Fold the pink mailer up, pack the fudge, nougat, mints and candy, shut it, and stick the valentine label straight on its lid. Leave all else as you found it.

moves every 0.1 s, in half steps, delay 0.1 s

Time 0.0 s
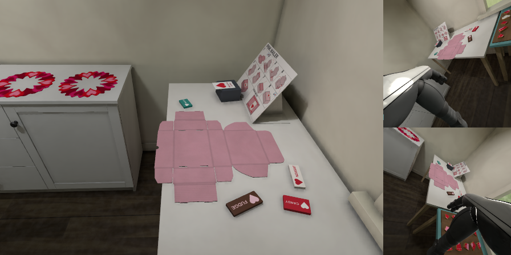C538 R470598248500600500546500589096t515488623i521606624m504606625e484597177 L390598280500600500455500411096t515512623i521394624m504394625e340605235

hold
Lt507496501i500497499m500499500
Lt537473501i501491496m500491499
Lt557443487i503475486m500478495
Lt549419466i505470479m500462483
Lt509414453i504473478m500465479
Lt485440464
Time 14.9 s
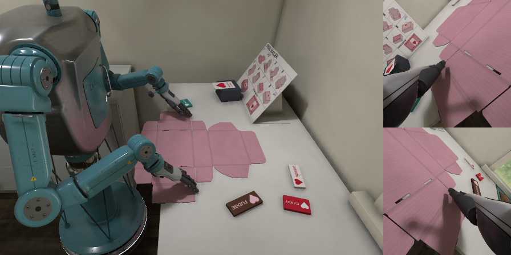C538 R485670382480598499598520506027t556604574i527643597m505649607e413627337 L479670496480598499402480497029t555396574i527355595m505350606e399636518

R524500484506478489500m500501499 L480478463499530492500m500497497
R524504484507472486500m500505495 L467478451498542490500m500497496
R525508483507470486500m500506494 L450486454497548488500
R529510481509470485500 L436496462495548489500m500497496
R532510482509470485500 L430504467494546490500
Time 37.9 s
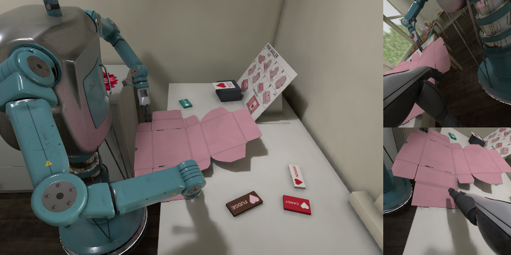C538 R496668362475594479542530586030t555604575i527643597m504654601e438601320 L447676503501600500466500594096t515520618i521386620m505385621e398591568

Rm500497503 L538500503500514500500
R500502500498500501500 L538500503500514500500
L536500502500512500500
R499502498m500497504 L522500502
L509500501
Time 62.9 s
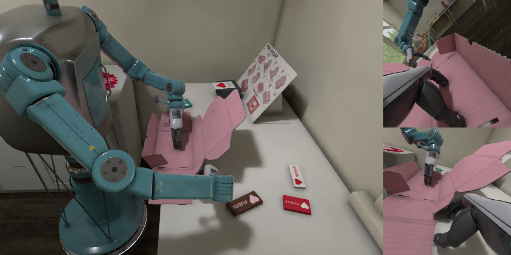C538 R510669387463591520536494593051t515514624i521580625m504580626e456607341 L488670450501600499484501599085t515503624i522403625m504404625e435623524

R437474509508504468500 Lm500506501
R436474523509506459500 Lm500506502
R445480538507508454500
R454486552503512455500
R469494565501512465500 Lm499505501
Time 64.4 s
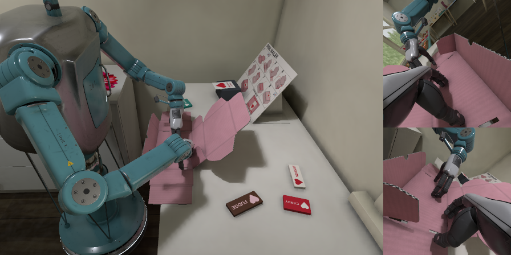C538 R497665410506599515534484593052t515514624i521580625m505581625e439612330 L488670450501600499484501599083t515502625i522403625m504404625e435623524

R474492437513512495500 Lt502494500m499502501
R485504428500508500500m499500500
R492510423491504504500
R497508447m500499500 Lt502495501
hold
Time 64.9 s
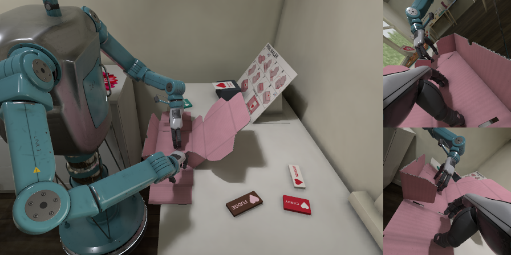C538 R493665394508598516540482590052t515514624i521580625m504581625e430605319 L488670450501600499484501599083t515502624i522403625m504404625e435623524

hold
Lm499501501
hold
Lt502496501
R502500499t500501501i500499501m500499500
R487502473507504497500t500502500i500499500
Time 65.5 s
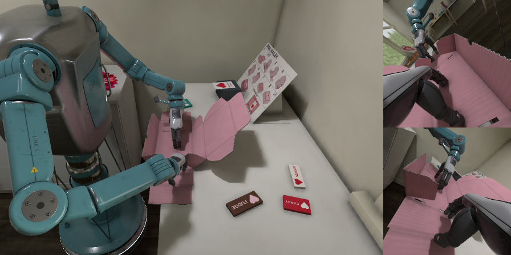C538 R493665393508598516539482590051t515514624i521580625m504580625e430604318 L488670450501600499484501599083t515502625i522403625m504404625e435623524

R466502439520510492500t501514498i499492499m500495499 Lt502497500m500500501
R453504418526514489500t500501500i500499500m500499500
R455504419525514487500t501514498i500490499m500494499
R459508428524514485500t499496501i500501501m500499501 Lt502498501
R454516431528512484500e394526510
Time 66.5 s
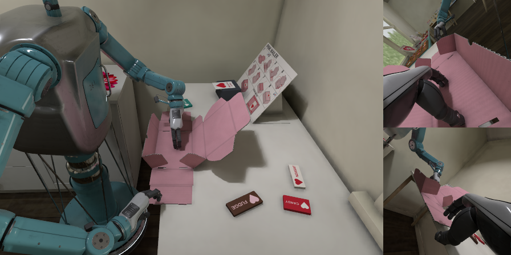C538 R469671361539575554543433561044t515518625i521576626m504577625e384615327 L488670450501600499484501599083t515502625i522403625m504404625e435623524

R482558494525504483500
R502570516522502484500 Lt503500500
R515564531517500489500
R522538543
R522512543502498499500 L496520506m499497501
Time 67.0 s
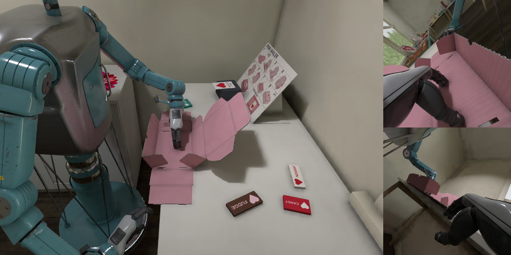C538 R467685362550556566534417545044t515518625i521576626m504577625e397629341 L488670450501600499485501599084t515502624i522403625m504404625e435623524

R518498532500498500500 Lt503500500
R514486518502494499500
R510466509502488499500 Lt503501500
R509448507500478500500 L496522506
R511436511496466502500e509474453
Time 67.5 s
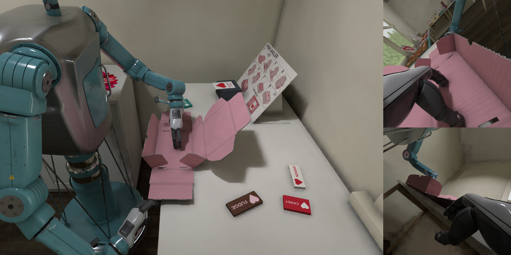C538 R471681368546555570530416546044t515518625i521576626m504577625e397628340 L488670450501600499485501599084t515502624i522403625m504404625e435623524

R514434518489460505500m499500501e519466442 Lm500496501
R519436529480458508500 Lt503500501
R524436537470464512500
R535430542460474513500
R545424544454484510500 Lm499496501
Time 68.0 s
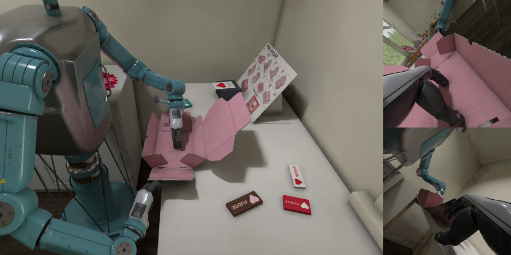C538 R474665375518570569518428567044t515517625i521576626m504576626e403617325 L488670450501600499484501599083t515502625i522403625m504404625e436623524

R547422550452488509500
R543426556452488509500m500500499 Lm499495501
R537428563454488509500m501500499 Lt503501499
R529436570456490508500
R517448577461492505500 Lt503502499
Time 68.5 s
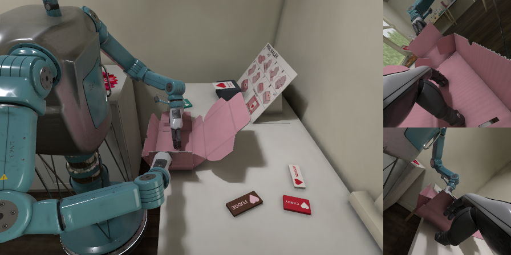C538 R484647388505594535512465593043t515517625i521576626m504575625e422604316 L488670450501600499484501599083t515502625i522403625m504404625e435623524

R508458577467494503500m500501500
R504462568473496503500m500502500 Lm499495501
R506456552477498503500 L495522504t503502500
R511440537482500503500
R511440521486500502500
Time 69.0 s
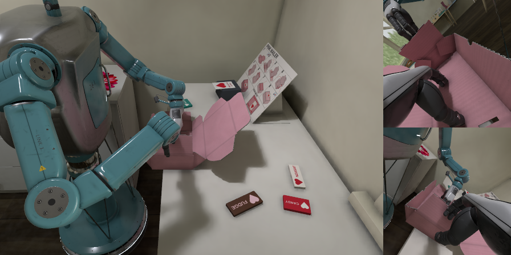C538 R486635403501600508509492599044t515517625i521576626m504576625e442605325 L488670450501600499484501599084t515502624i522403625m504404625e435624524

R506466510 Lt503501501m499494501
hold
Rm500499501 Lt503501501
Lt503501500
Rm500499500 Lm499493501
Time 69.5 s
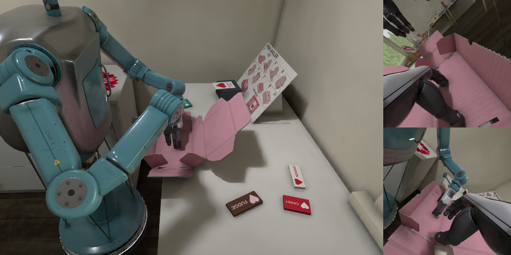C538 R487629405501600503509496600044t515517625i521576626m504577625e445603326 L488670450501600499484501599083t515502625i522403625m504404626e435623524

Lm499493500
R502504506498502501500t500496500i500504500m500504500 L496504510t501498499i500507500m500502500
R505514517496504502500t500490500i500510500m500510500 L493466520503496503500t500493500i500512501m500510500
R507524532494506500500t500485500i500514500m500515500 L487430531501494502500t499490500i500514501m500511500
R503536544496506500500t501483500i500516500m500516500 L476418547500494500500t499489500i500505500m500511500
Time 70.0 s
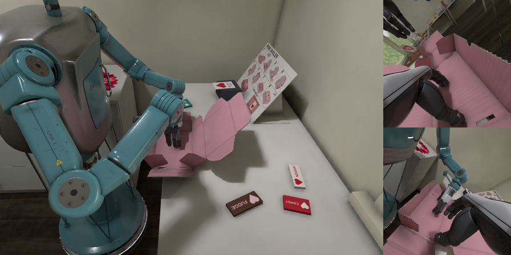C538 R488631407500600502511498599057t515511625i521583626m504583625e447605329 L487665453500600500483500599072t516497625i522412626m504409626e435622528

R503544553497506499500m500511500 L461434562498496501500t500491500i500503500m500505500
R501552558 L448454574t500498500i500503500m500505500
R500556556500504500500 L442466579496500500500t500497500m500504500
R499564548 L441470581t500488499i499508499m500505499
R500570537 L437474578t500500499i500501500m500502500
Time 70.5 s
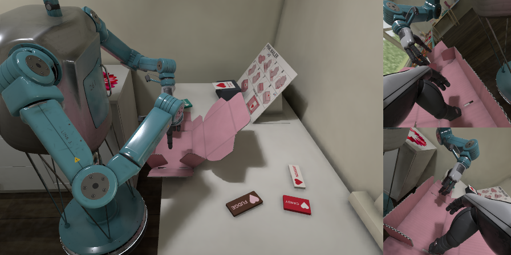C538 R488643421500600500515500599085t515496625i521596626m504596625e449613340 L475651470501600498480503598054t515488625i521420626m504419626e422614548

R501574523 L433482573500502500500t500502500i500499500
R500574515 L425498564504504498500m500499500
R499570509 L417518546507506495500t500501500
R500560504 L415536531508510492500
R499548503 L421548524508510488500
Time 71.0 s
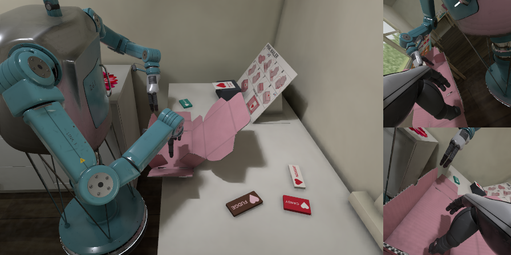C538 R488662426500600500515500599085t516496625i521596626m504596625e445619345 L456650486504600500484501599052t515487624i521420626m504420625e403600563

R500538500 L442558516506512478500
R500534500 L474568506503514466500
R500528500 L497560499499512468500
R500514500 L504534498499508481500
Ri500500499
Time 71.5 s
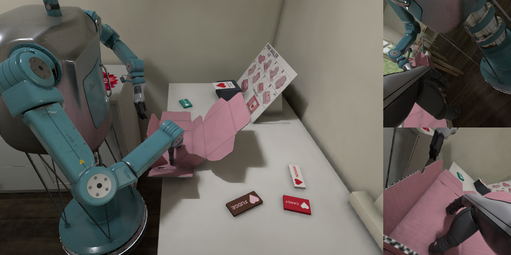C538 R488670426500600501515499599085t516496625i521596626m505595625e443621346 L448665488526596502494500600052t515486624i521420626m504420625e394596565

Rm499502500
hold
Rt499501500i500501500
R501512497m499502501
R501514497
R501518497m499503501
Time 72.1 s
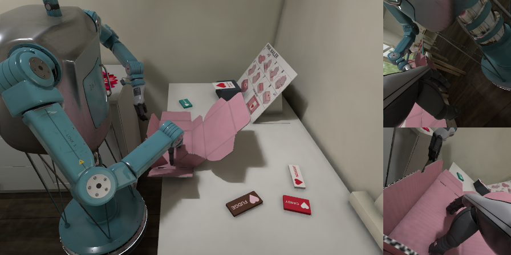C538 R488670426501600501515499599085t515496624i521597625m504595625e443621346 L448665488528596501495500600052t515486624i521420626m504420625e394596565

hold
Rt499502500m499504501
Rm499505501
Rt499503500
Rm498506501
hold
Rt499504500 L510506502501504491500
R500520496m498507501 L529520507500512474500
Rt499504501 L545526509499516466500
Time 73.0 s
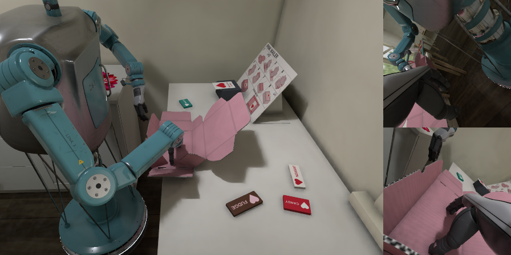C538 R488670426501600501515498599086t515496624i521597625m505596625e443621346 L450667489535594500498500600052t515486624i521420626m504420625e394597565

L550522511497514471500
Rt499504501 L552510511489510485500
R499518498m498507501 L560496509481506501500
L566484503476500516500
Rt499504501m498508502 L566480487476496532500
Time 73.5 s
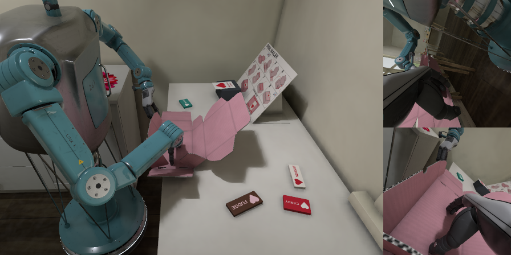C538 R488670426501600501515499599085t516497624i521597625m503596625e443621346 L465668491542590487506512599052t515486624i521420626m504420625e402597565

Rt498504501 L556478468480494541500
Rm499507501 L547480452488490544500
R498520496 L536486441497490545500
L526492433505492539500
Rt498503500m500507500 L511498428512496530500
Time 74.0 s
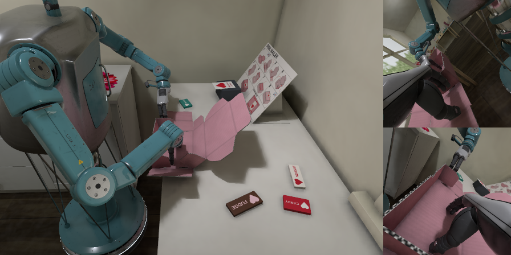C538 R488670426501600502515498599084t515498625i521597625m503597626e443621345 L474664478509598481493519598051t515486624i521420626m504420625e418608555

L493508427516498517500
L477514436516500508500i500499500
L468518449514500503500i500498500
Rt498502500 L471516467511500500500
Rm500506500 L485510485
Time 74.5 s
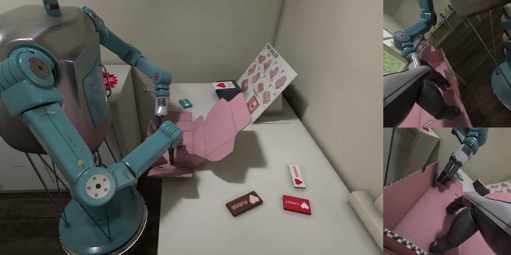C538 R488670426501600501515498599085t516498624i521597625m503597626e443621345 L469667464501600494491506599051t515486624i521421625m504420625e425614546

Rt497502500 L503500507498500501500
L525490535489500500500i501497500
Rt497502500 L540484564485498500500
Rm501506500 L534490581486494497500
Rt497501500 L527498586489488500500i500501500
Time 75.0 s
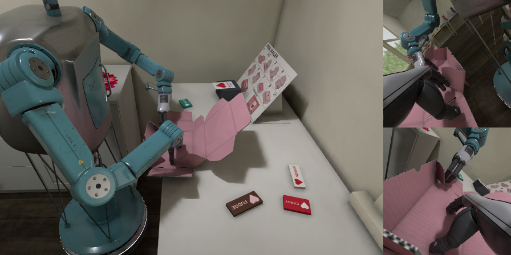C538 R488670426501600501515499599085t516497624i521597625m504597625e443621346 L474665472502599487489513599053t515486624i521419625m504420625e424611550

L530504587491484504500
L546504583493484509500
L562500576495486515500
Rm500505501 L577496570496488517500
L580494566495488519500
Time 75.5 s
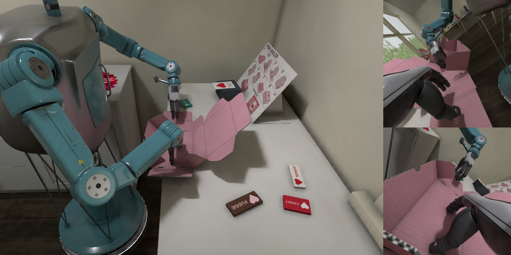C538 R488670426501600501516499599085t516497624i521597625m504598625e443621346 L485665493497598481476518595052t515486624i521419625m504420625e421606556

L566494555496490517500
Rt496501501m500504501 L536496528
L512500508
hold
Rt497500500i500499500m500503500
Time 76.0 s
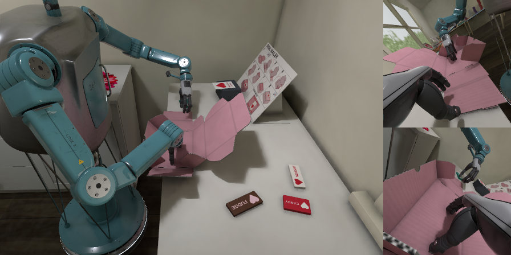C538 R488670427501600501516499599085t515497625i521597625m504597625e443621346 L495663501489597478469518593052t515486624i521419625m504420625e429606551

Rt499506501i500495501m500498500
Rt500514501i500490501m500495500
Rt500520501i500487501m500493500 L502504499
Rt500519501i500489501
Rt500516501i500493501m500495501 L502504499
Rt500510500i500497500m500500501
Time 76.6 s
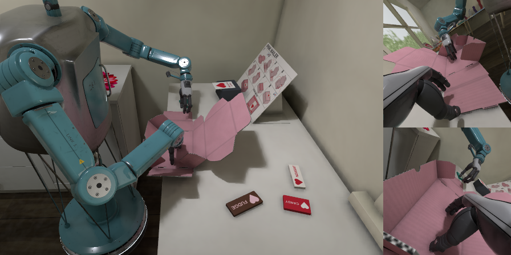C538 R488670426501600500515500599077t516500625i521591626m504592625e443621346 L495664501489597478469518593052t515486624i521419625m504420625e430606551

Rt500506500i500499500m500502500
Rt500503500i500501500m500503500
Rt500501500i500502500m500504500 L506502500501498502500
Rt499500500i500503500 L542506496506488515500
Rt500499500 L580510490511478530500
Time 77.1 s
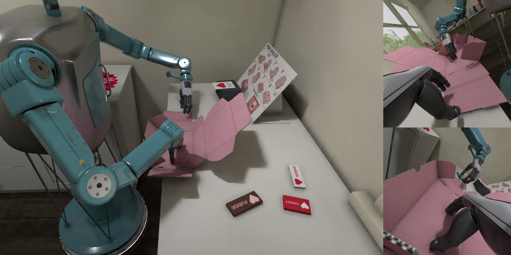C538 R488670426501600500515499599077t515501625i521591626m504594625e444621346 L498664501486597479465515593052t515486624i521419625m504420625e432606549

Ri500504500 L598510485514474538500
Rt500498500 L588510483512476534500
Ri500505499m500501500 L557512470510484524500
L525516455506492515500
L500516454501500508500
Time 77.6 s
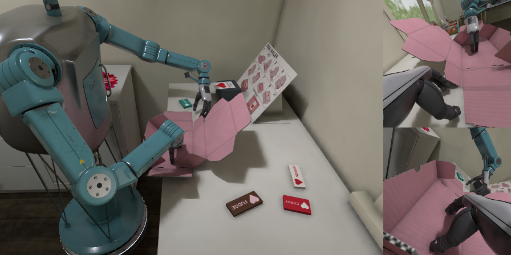C538 R488670427501600501515499599080t516499625i521592626m504595625e444621346 L515667496466592483448497585049t515486624i520425625m504420625e454603530

L483514455497506503500i502494500
L460506467494516496500i502489501
R499518498 L440498480490524487500i502487501
L428492478485522474500i503486501e423526571
L429488469484516461500i503486500
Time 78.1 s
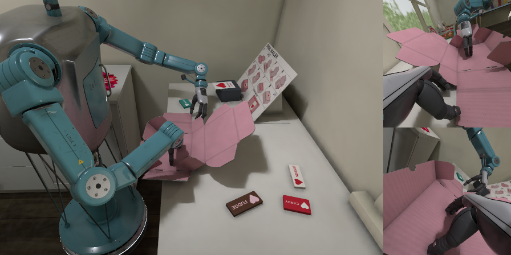C538 R488670426501600502515498599084t517494624i521591626m504595625e443621345 L506666491472594479457507590049t515486624i519426625m504420625e445607538

L433490454490506454500i504485500
L443494441495496452500i504484500
R499518498 L461496434501492461500
L478498431503492471500
L497504425510500487500i500501500
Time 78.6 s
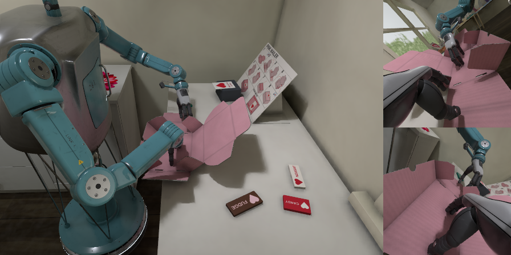C538 R488670426501600502515498599084t517495624i521592626m504595625e443621345 L495664476508597476461525589056t515486624i524411625m504419625e426612548

L514512425517508499500i499503500
L535518438522514506500i499504500
L539522453521516509500i499504500
L528516473516512506500i499505500
L510506492505504502500i499504500
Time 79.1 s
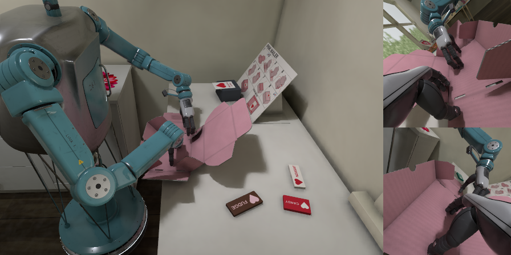C538 R488670426501600502515498599084t517495624i521592626m504595625e443621345 L501667463504599490469511594053t515487624i522416625m504421625e438614537

L484494520490492498500i499503500
L465482545480484493500
L462482559480484493500m500499500
L472490562487488495500
L482504570497492499500
